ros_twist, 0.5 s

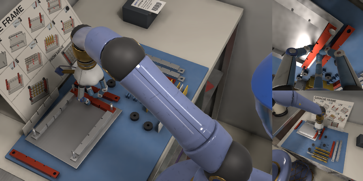R 554 -158 841, -4 7 -100, -6 -100 -6, 13, tips 0 -22 146, 7 9 142, -6 9 142. Base. Camera 6 505 1912, 31 -55 -78, -88 -48 -2

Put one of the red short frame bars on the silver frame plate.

twist: {linear: {x: 0.000, y: -0.002, z: 0.014}, angular: {x: 0.00, y: 0.00, z: 0.00}}
gripper: {position: 0.023}
thumb: {thumb_x: 0.000, thumb_y: -0.024, thumb_z: 0.004}
index: {index_x: 0.018, index_y: 0.012, index_z: 0.007}
middle: {middle_x: -0.020, middle_y: 0.014, middle_z: 0.007}
cmd_vel: {linear: {x: 0.000, y: 0.000}, angular: {z: 0.000}}
